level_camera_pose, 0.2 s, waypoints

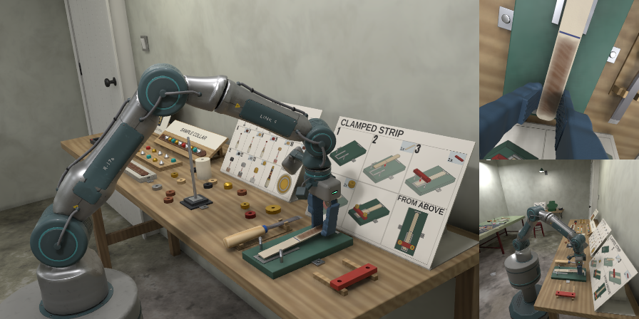R 153 575 1184, -1 99 12, -53 -11 84, 25. Camera 1434, -3 30 95, 100 9 0
R538644546499599512447489584025

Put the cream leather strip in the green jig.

R538645546500599513446489584015
